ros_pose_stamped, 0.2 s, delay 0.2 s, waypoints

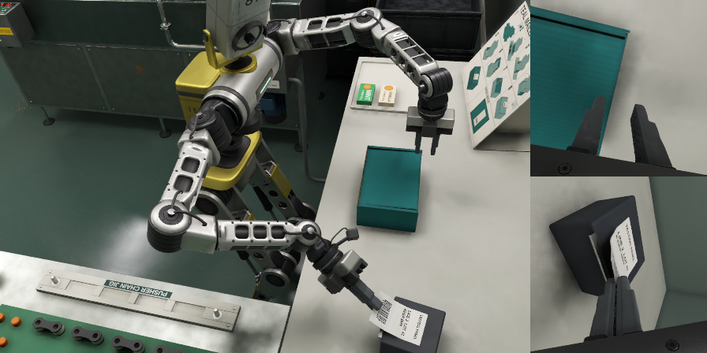R 518 -448 107, 82 -26 -51, 52 -4 85, 0. L 545 17 153, 0 0 -100, 99 11 0, 28. Base. Camera 604 -1016 1072, -33 63 -70, 92 36 -11
right_pose: {position: {x: 0.5178, y: -0.4477, z: 0.1075}, orientation: {x: 0.670, y: 0.553, z: 0.267, w: 0.418}}
right_gripper: {position: 0.0000}
left_pose: {position: {x: 0.5451, y: 0.0175, z: 0.1527}, orientation: {x: 0.666, y: 0.746, z: -0.002, w: 0.001}}
left_gripper: {position: 0.0280}
base: {forward: 0.0000, left: 0.0000, turn_left: 0.000}

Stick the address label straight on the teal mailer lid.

right_pose: {position: {x: 0.4980, y: -0.4042, z: 0.1713}, orientation: {x: 0.668, y: 0.557, z: 0.267, w: 0.416}}
left_pose: {position: {x: 0.5452, y: 0.0171, z: 0.1526}, orientation: {x: 0.666, y: 0.746, z: -0.001, w: 0.001}}
